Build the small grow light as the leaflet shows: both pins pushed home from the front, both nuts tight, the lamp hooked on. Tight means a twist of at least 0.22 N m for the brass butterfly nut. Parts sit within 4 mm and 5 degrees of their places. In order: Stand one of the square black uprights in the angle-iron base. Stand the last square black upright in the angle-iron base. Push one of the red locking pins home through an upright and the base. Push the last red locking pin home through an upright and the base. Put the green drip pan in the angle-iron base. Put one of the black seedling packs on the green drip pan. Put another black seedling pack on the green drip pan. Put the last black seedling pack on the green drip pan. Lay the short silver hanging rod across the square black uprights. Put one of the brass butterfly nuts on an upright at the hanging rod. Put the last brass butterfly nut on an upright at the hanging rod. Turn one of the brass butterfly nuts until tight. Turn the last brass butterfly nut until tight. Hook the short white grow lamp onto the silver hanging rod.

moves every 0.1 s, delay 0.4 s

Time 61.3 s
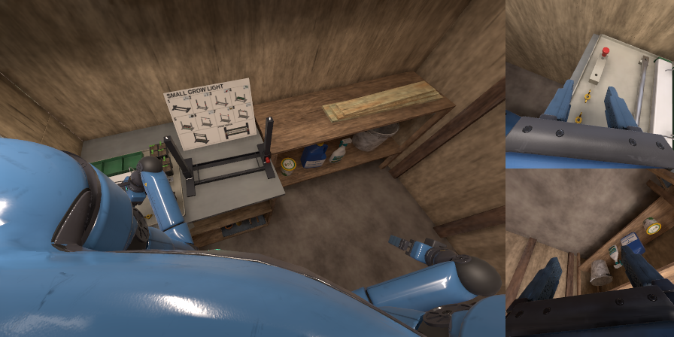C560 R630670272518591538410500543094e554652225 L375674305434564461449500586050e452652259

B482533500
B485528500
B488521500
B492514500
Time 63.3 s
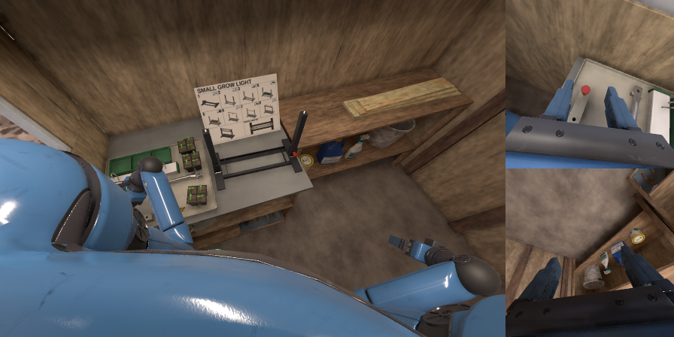C560 R630671272518591538410500543094e552652225 L375674305434564461449500586050e450652259

R500516500e502520501 L500516500e500520500
R500507500e503515501 L500508500e499515501
hold
hold
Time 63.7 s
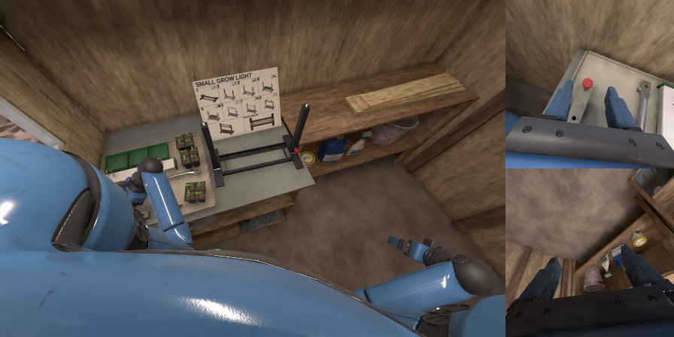C560 R630672272518591538410500544094e551651224 L375675305434564461449500586050e450651258

hold
R500501499
hold
L498500499
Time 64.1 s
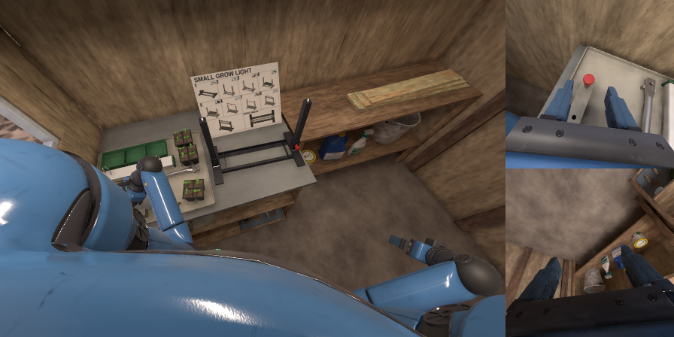C560 R630670272519591538410500543094e552652225 L375673305434564461449500586050e450652259

L497500498
L498500498
hold
hold
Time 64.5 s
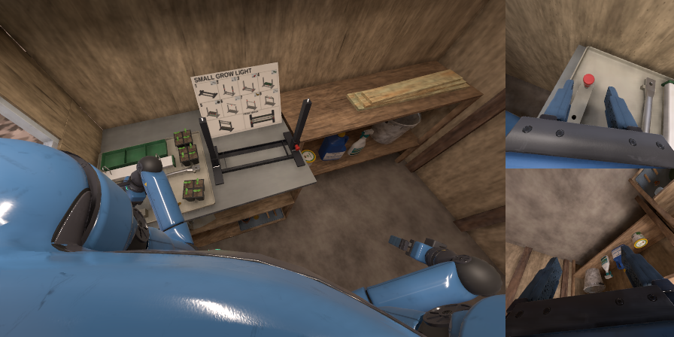C560 R630670272518591538410500543094e552652225 L375674305434564461449500586050e450652259

L495507495
L489513491500501500500
L487514490
L487513492
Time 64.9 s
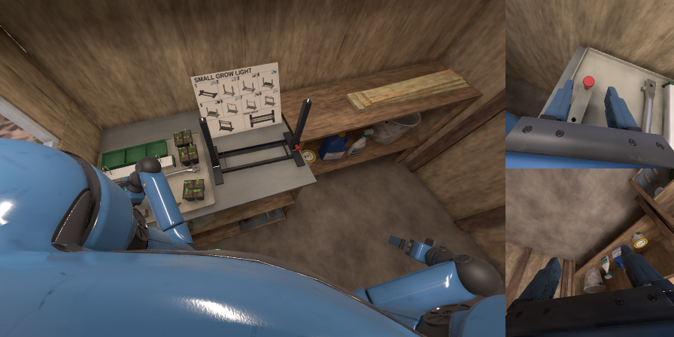C560 R630670272518591538410500543094e552652225 L375674305434564461449500586050e450652259

L489511494
L492508495
L496504497
hold
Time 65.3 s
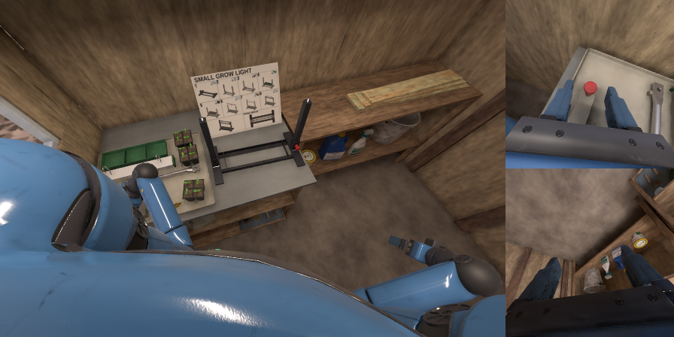C560 R630670272518591538410500543094e552652225 L370679301434564461449500586050e451652257

hold
L500499500500500500460
L500500500500500500460
L500500500500500500460
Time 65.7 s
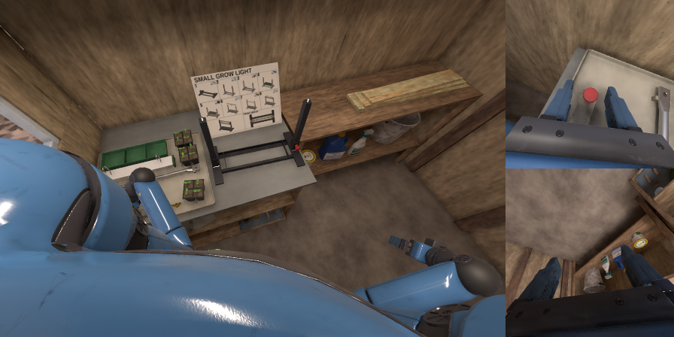C560 R630670272518591538410500543094e552652225 L367682299434564461449500586050e451652257

L500500500500500500460
L500500500500500500468
hold
hold
hold
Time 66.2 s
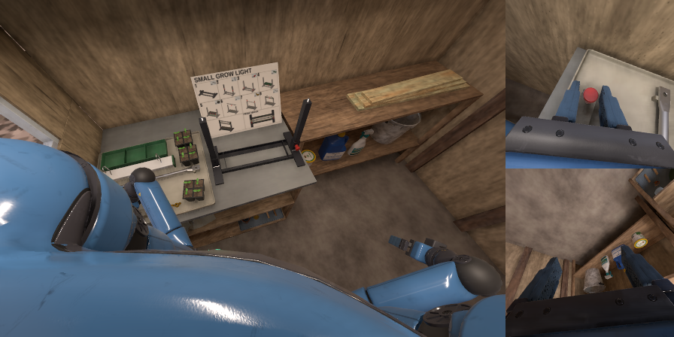C560 R630670272518591538410500543094e552652225 L367682299434564461449500586025e451652257

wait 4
L499500500
hold
hold
hold
L500495500
L500491500
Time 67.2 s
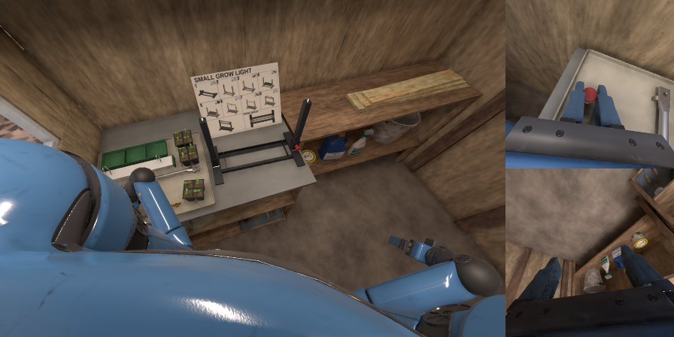C560 R630670272518591538410500543094e552652225 L367682299434564461449500586021e451652257

L500489500
L500489500
L500489500
L500489500
L500486500
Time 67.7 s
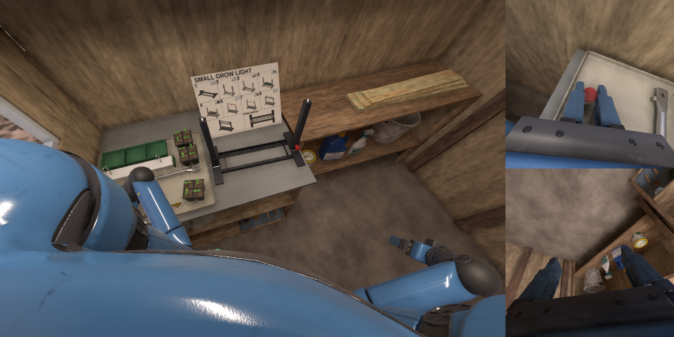C560 R630670272518591538410500543094e552652225 L367680299434564461449500586021e451652257

L500484500
L500489500
L500496500
hold
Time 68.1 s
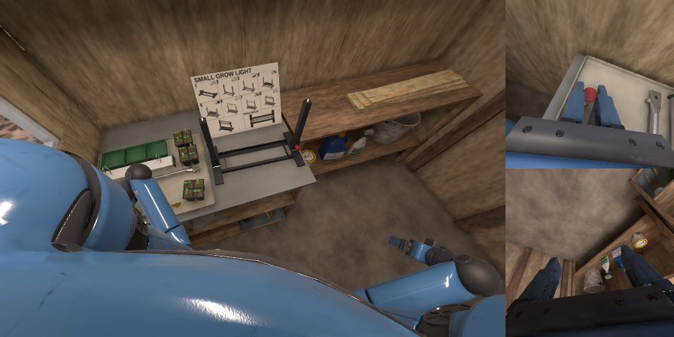C560 R630670272518591538410500543094e552652225 L367675299434564461449500586021e450652257

hold
L503498504503499499500
L507496510507498498500
L512494516512497497500
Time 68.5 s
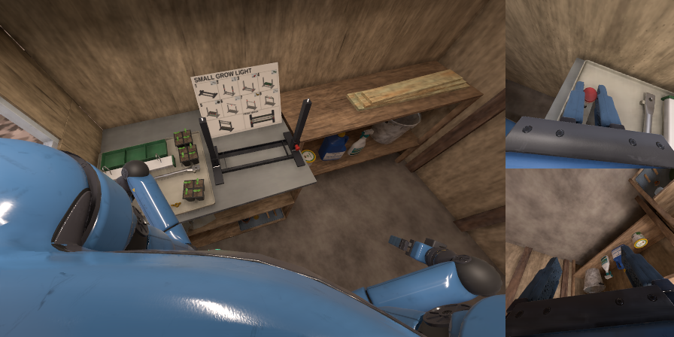C560 R630670272518591538410500543094e552652225 L367671299434564461449500586021e450652258

L517493520515495496500
L519495522517494496500
L520496523517494497500
L522498523517494497500
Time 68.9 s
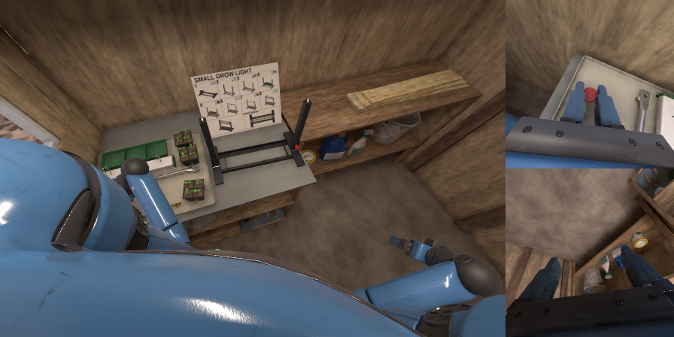C560 R630670272518591538410500543094e552652225 L369669302436568465448495585021e449652259

L524500523517493496500
L526501522517492497500
L528502521516492497500
L531502519516492497500
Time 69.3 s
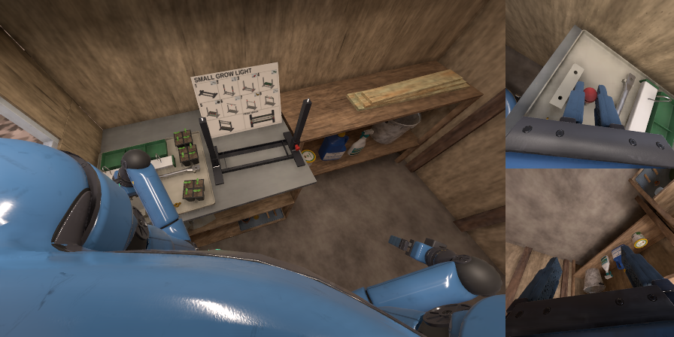C560 R630670272518591538410500543094e552652225 L378667312442579479440476576021e449652261

L533502518516491497500
L536503517516491497500
L539503514516491497500
L541502512516490497500
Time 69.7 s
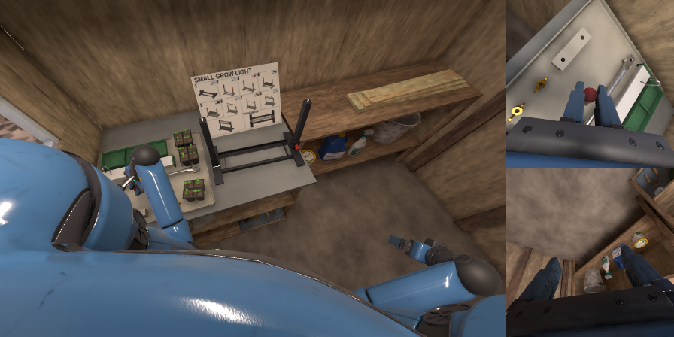C560 R630670272518591538410500543094e552652225 L390668322447585493430462560021e450652260

L542502511515490496500
L542501509515491496500
L543501508516492496500
L542500508516492496500
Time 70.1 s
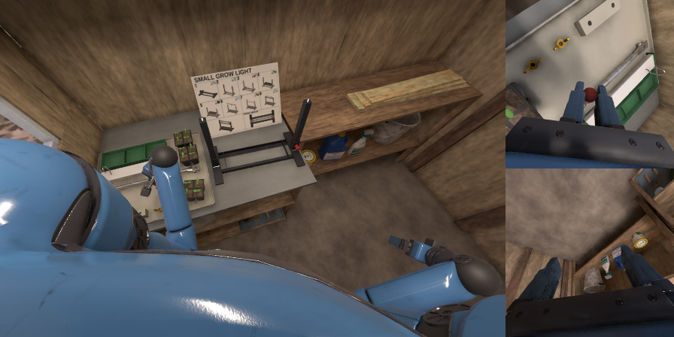C560 R630670272518591538410500543094e552652225 L407669329451587507421452539021e452652256

L540500507516492495500
L536501507517493495500
L533503508517494495500
L529504510517495495500
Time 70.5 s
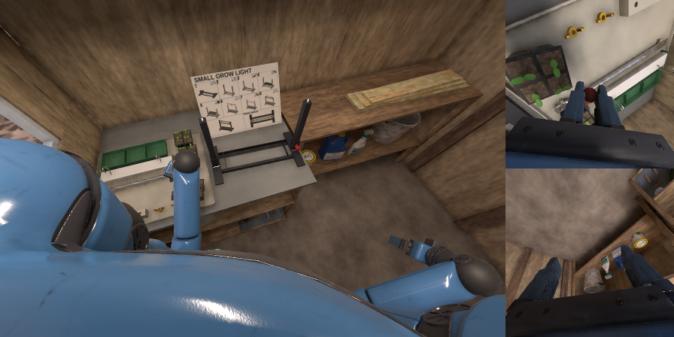C560 R630670272518591538410500543094e552652225 L426669333453586520415450515021e452652249

L524505511517496495500
L518507511516497495500
L513507511514497496500
L509506509511498497500
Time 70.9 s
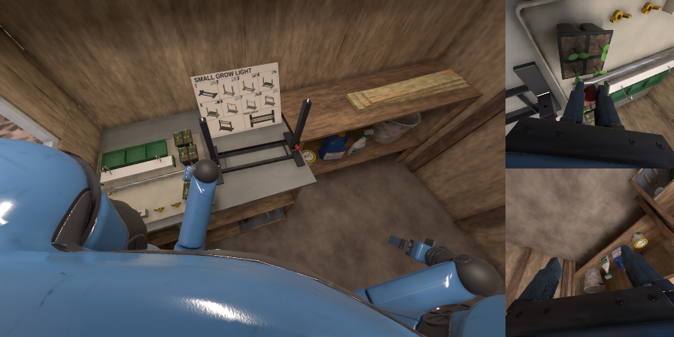C560 R630670272518591538410500543094e552652225 L441670337456582537411455493021e449651244

L505504506507499498500
L502502503
L500500501501500500500
hold
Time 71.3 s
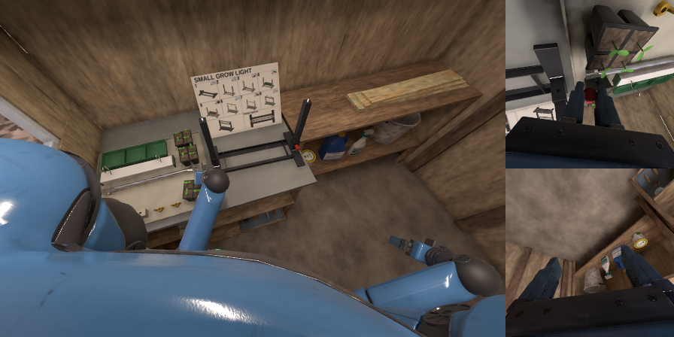C560 R630670272518591538410500543094e552652225 L449673342459575552409464479021e446651239

hold
L507509503
L515519506500500501500
L519523507
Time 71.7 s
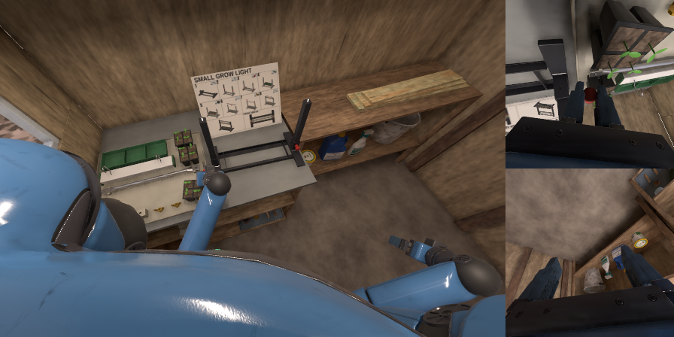C560 R630670272518591538410500543094e552652225 L450674343459572556409466477021e445650238

L519523508
L515520507
L510514506
L504507506
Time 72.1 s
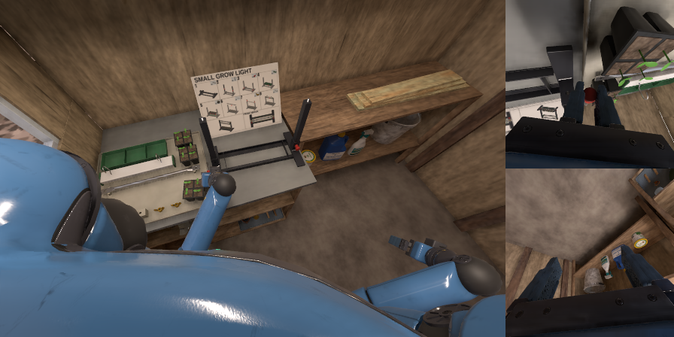C560 R630670272518591538410500543094e552652225 L454679345458572556409465477021e445651240

L500501508
L498500509
L498500508
L499499505
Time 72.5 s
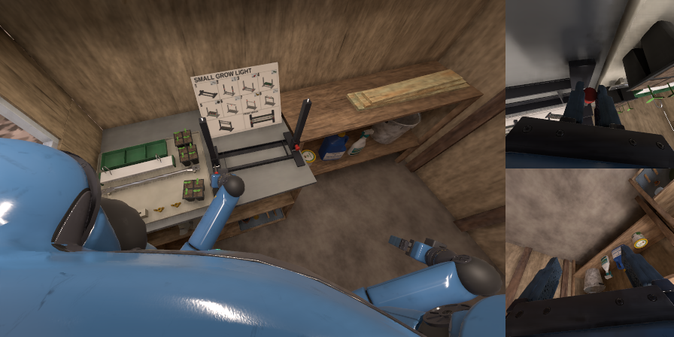C560 R630670272518591538410500543094e552652225 L460687348458572556409465477021e446651245

hold
hold
hold
L497500509
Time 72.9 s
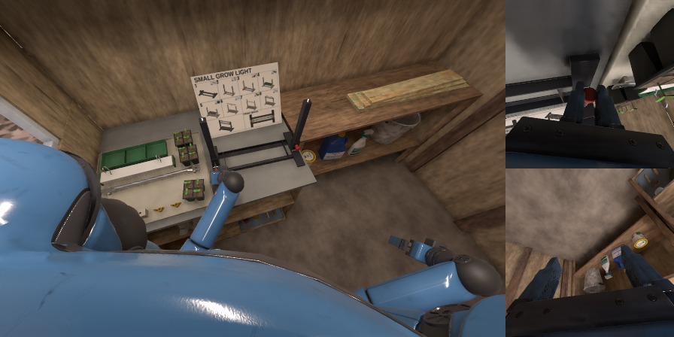C560 R630670272518591538410500543094e552652225 L459687351459572556409466477021e448652247

L495500518
L495500518
L496500515
L497499512
L498499509
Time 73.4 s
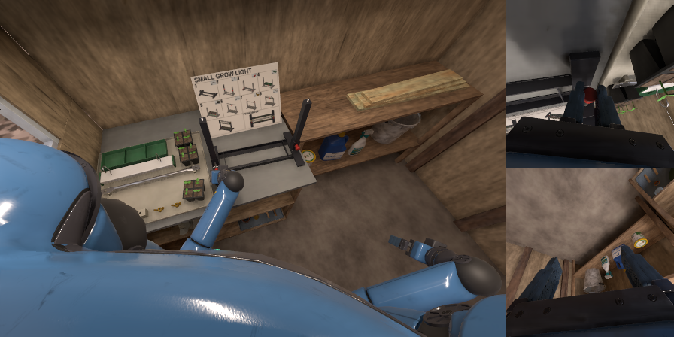C560 R630670272518591538410500543094e552652225 L459687353459572556409465477021e449652249

L499500504
hold
hold
L499499501
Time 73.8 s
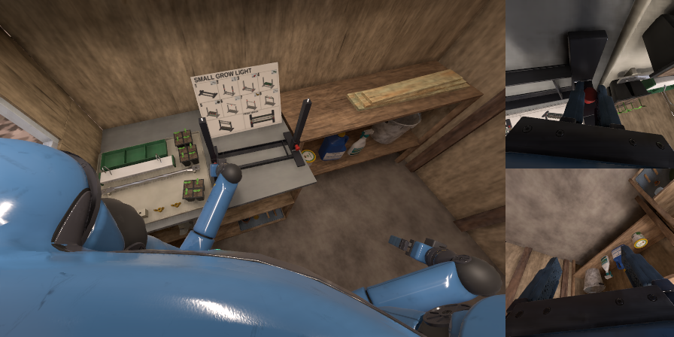C560 R630670272518591538410500543094e552652224 L457687360459572556409465477021e451652253

L499499502
hold
hold
hold
L500500502501500500525
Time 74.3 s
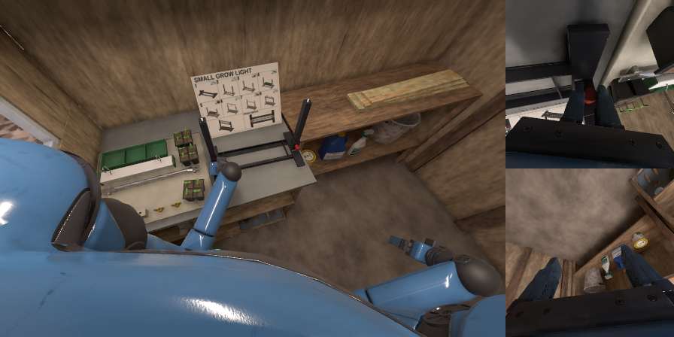C560 R630670272518591538410500543094e552652225 L456687361459572556409465477021e452652255

hold
hold
hold
hold
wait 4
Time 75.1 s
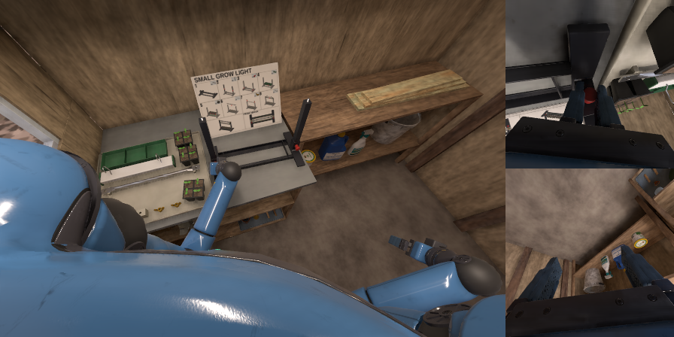C560 R630670272518591538410500543094e552652225 L456687362459572556409466477021e452652255

hold
hold
L505490493
L511479484500500500485
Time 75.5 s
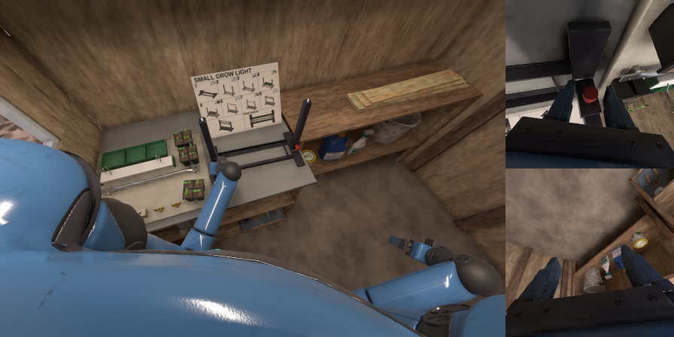C560 R630670272518591538410500543094e552652224 L456687362459572556409466477046e452652255

L516473478499500499500
L515472477498499497500
L493477485496499494500
L468485495494498492500
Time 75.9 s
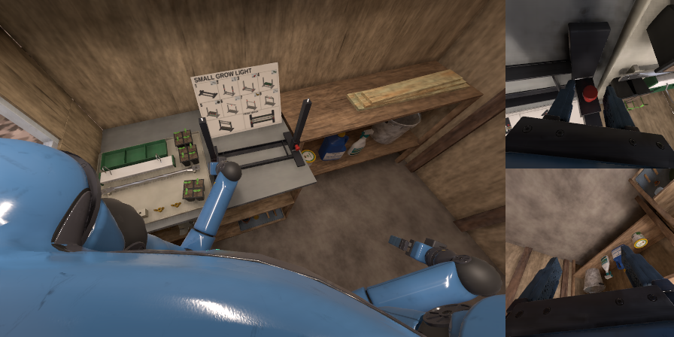C560 R630670272518591538410500543094e552652224 L457686361459572556409466477046e451652254

L454491503495498493500
L450495509497499495500
L449496512498499496500
L449495512499498497500
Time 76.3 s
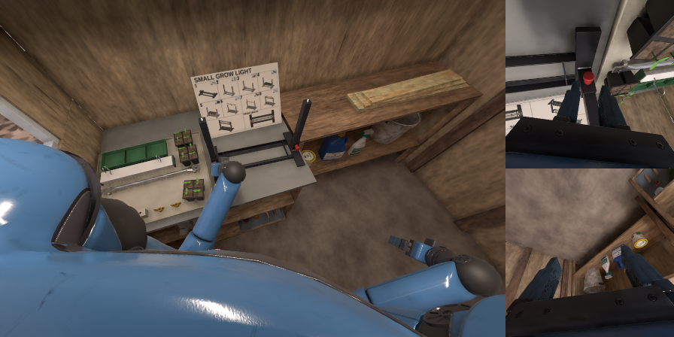C560 R630670272518591538410500543094e552652225 L460674352462575554408470477031e450652252

L449494512499498498500
L448493513499499498500
L448493513500499497500
L449493513500498497500
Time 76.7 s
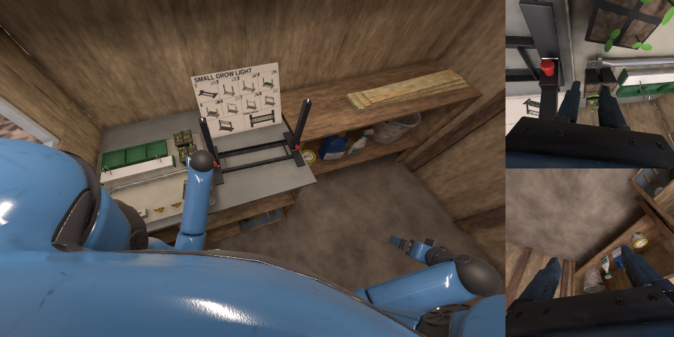C560 R630670272518591538410500543094e552652225 L439671355469582548405477477031e452652253

L449493513499498497500
L449493513499499497500
L449494513500498496500
L450497513500498496500
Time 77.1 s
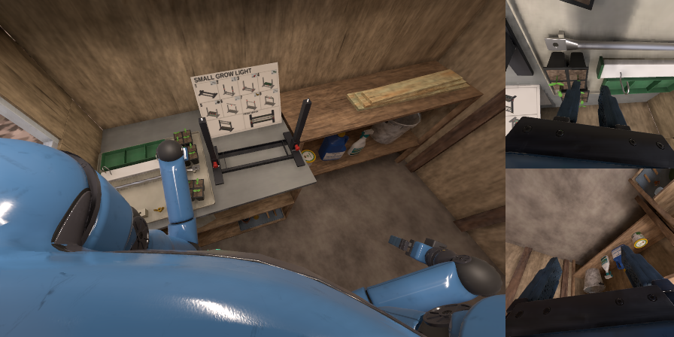C560 R630670272518591538410500543094e552652225 L416669361472584547405481475031e450652262

L451503514500498495500
L454510516500498495500
L462521515500498495500
L473529513500499494500
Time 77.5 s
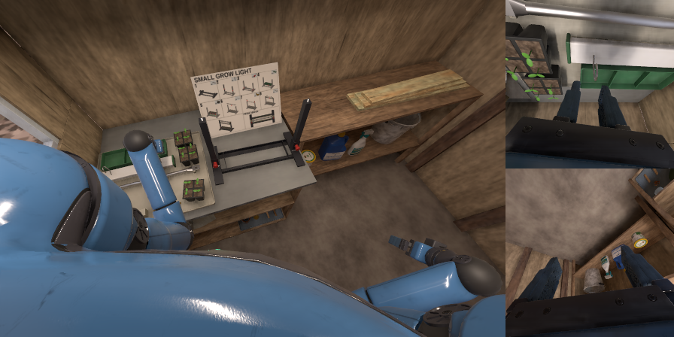C560 R630670272518591538410500543094e552652225 L393666366476586546405487473031e441649275

L485528510500499496500
L493521507500499498500
L498511503
hold
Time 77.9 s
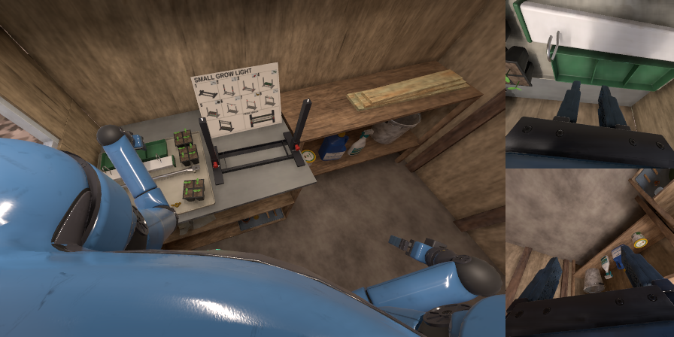C560 R630670272518591538410500543094e552652225 L374671373482588545404495471031e430644286

hold
hold
L499510506501500499500
L498520512
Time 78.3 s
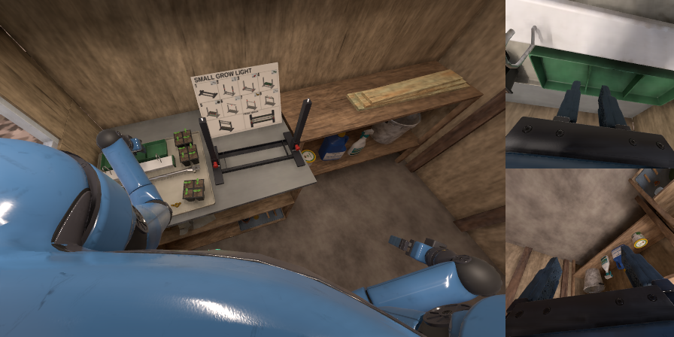C560 R630670272518591538410500543094e552652225 L369680376485588544405499470031e426642288

L497523513
L496522512
L497519509
L498513506
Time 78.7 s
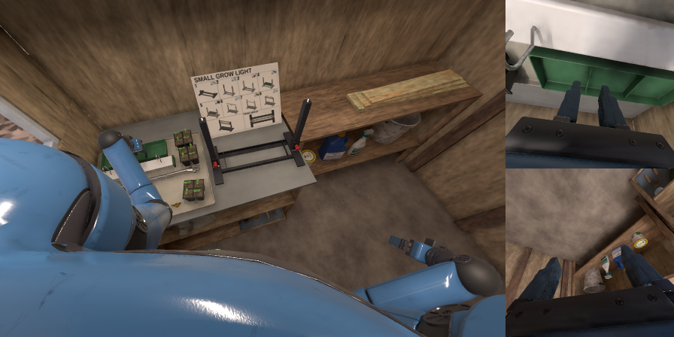C560 R630670272518591538410500543094e552652225 L369682377486588545405500470031e426642289

L499506504
hold
hold
L500499499500500500470
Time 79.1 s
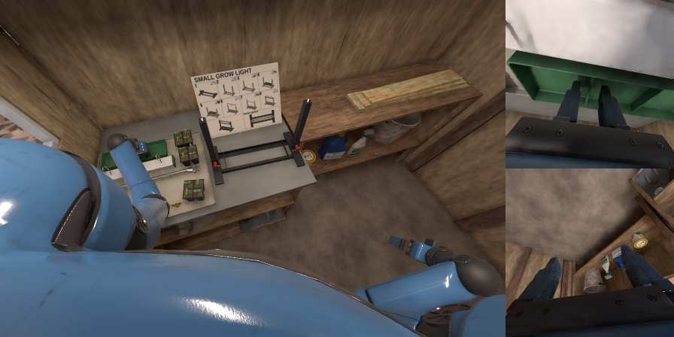C560 R630670272518591538410500543094e552652224 L367692382486588545405500470031e424639292

hold
L500500500
hold
hold
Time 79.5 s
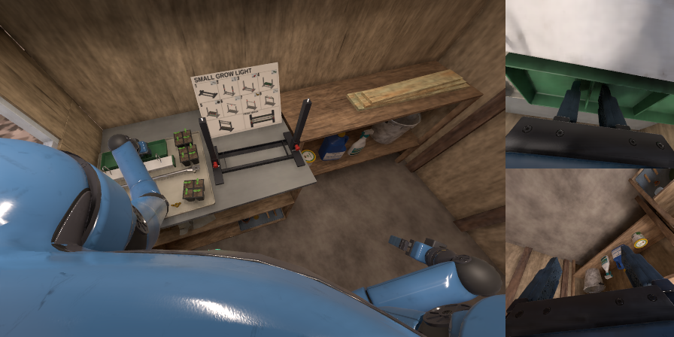C560 R630670272518591538410500543094e552652225 L367693383486588545405500470031e423639293

hold
hold
hold
L500488500
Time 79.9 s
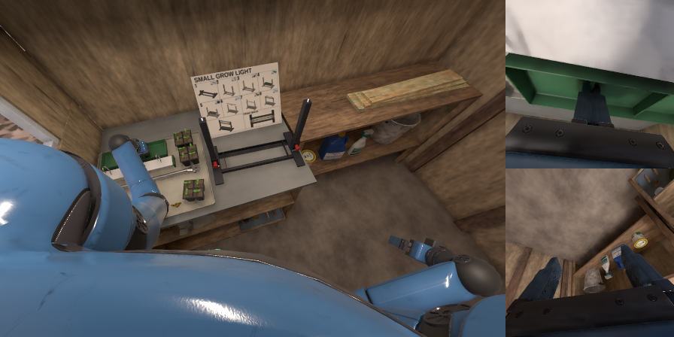C560 R630670272518591538410500543094e552652225 L367694383486588545405500470003e423639293

L500476500
L500473499
L500477499
L500486500
hold
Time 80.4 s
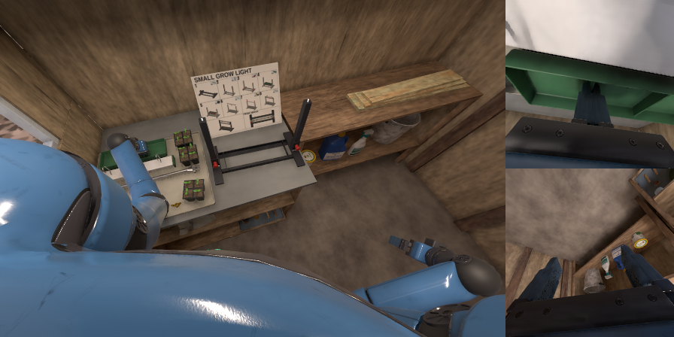C560 R630670272518591538410500543094e552652224 L367690383486588545405500470002e423639293

hold
hold
L505492503
L511482506
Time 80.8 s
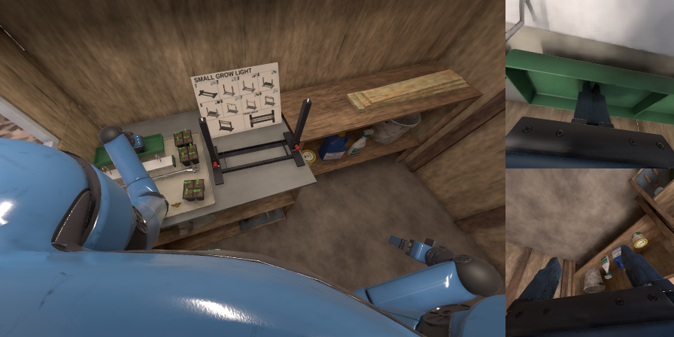C560 R630670272518591538410500543094e552652225 L367682383486588545405500470002e423639293

L519472510500500499500
L525464514500501499500
L529461516500501499500
L531461515500501499500
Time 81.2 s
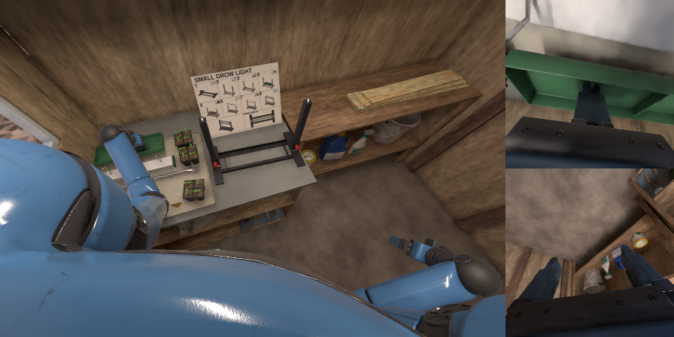C560 R630670272518591538410500543094e552652225 L369680384486588545405500470002e424639294

L533462514500501499500
L535462514500501499500
L537464513500502498500
L539466513
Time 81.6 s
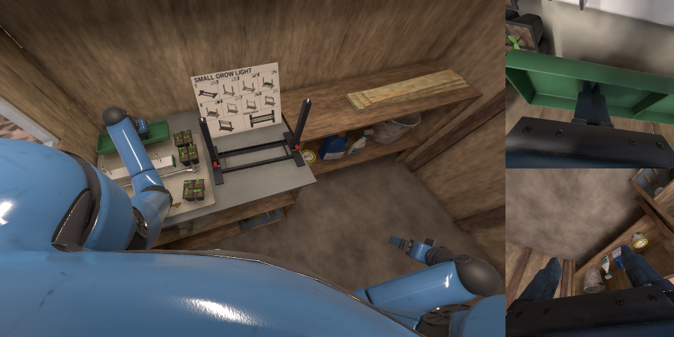C560 R630670272518591538410500543094e552652225 L380664390488588545404502471002e426637298

L541469512500501499500
L542471511499501499500
L544474510499502499500
L547478510499502498500
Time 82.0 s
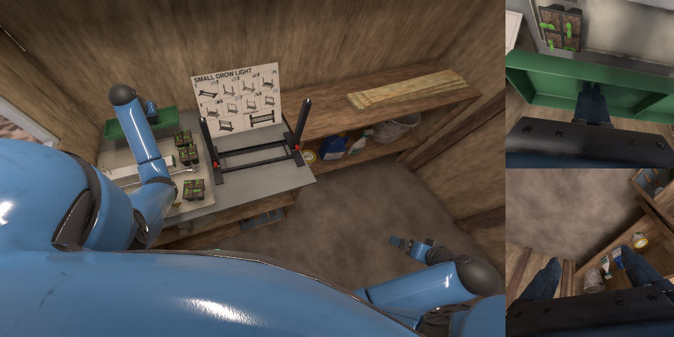C560 R630670272518591538410500543094e552652225 L396648396490588546404504473002e429635304

L549482509498502498500
L550485508
L551489506499501499500
L552492506498501499500
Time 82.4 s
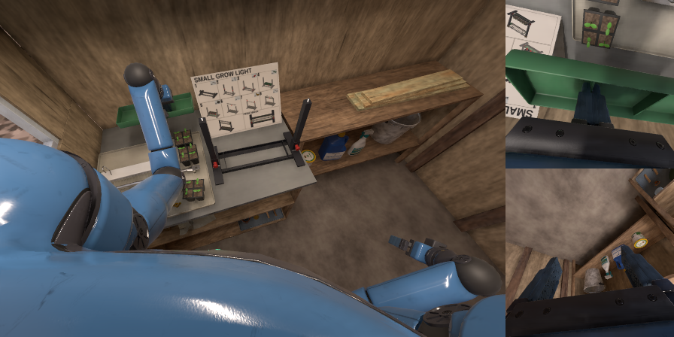C560 R630670272518591538410500543094e552652225 L415636401493589545403505474002e435631311

L552496505498502499500
L552501504
L551505504499501500500
L551507503498501500500
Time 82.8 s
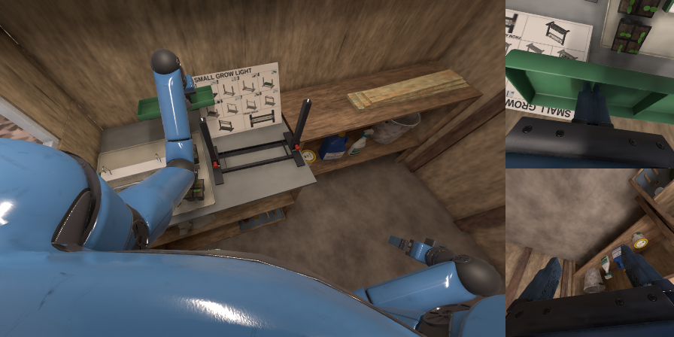C560 R630670272518591538410500544094e552652224 L438630405495590543403506476002e445628317

L551510502
L551513500499501500500
L549517498
L547521497
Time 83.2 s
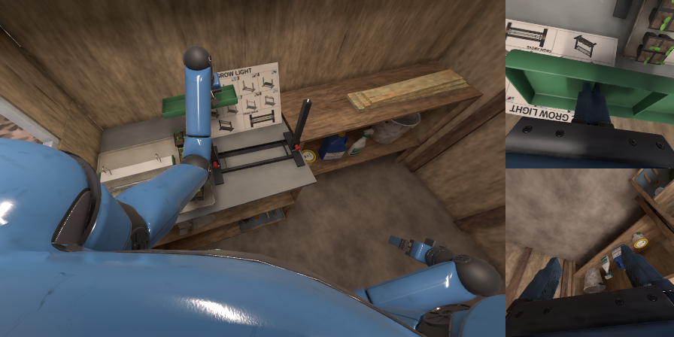C560 R630670272518591538410500544094e552652225 L461631407496591540403506477002e456626319

L545525494500500501500
L543527492
L539530489501500501500
L535534486502500502500
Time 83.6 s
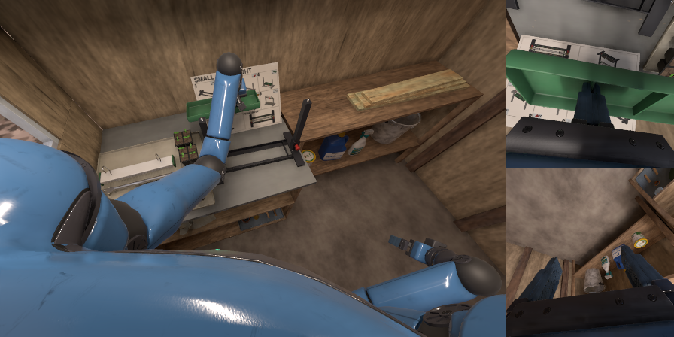C560 R630670272518591538410500544094e552652225 L483638407496592539403505478002e467625318

L530537483502500502500
L526538479502499502500
L521539477502499502500
L517541475503499502500
